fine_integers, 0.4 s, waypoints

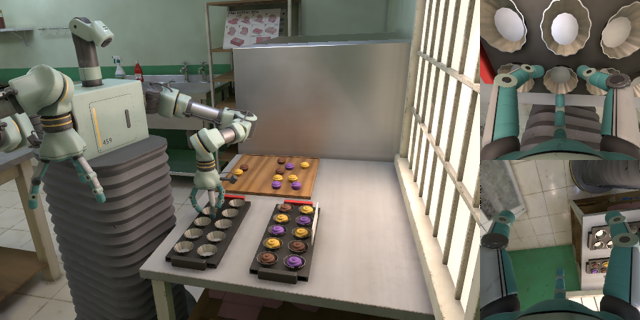R 331 -322 278, 0 0 -100, 37 93 0, 142, tips 0 -82 147, 71 41 147, -71 41 147. L 370 115 33, 0 0 -100, 76 -65 0, 59, tips 0 39 146, 32 -18 146, -32 -19 146. Base. Camera 1075 -744 623, -52 78 -35, 84 54 -5
33147,-32173,27849,-5847,-30834,-1,14210,0,-8183,14668,7070,4080,14674,-7070,4081,14674,36984,11451,3278,-28512,-13176,24,5939,0,3860,14648,3240,-1796,14645,-3244,-1870,14638,0,0,0

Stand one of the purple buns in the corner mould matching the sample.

33149,-32184,27845,-5846,-30830,18,14210,0,-8180,14669,7068,4079,14675,-7068,4079,14675,37068,11516,4576,-28513,-13177,23,5575,0,3459,14648,2943,-1722,14646,-2992,-1715,14638,9,-2,-1
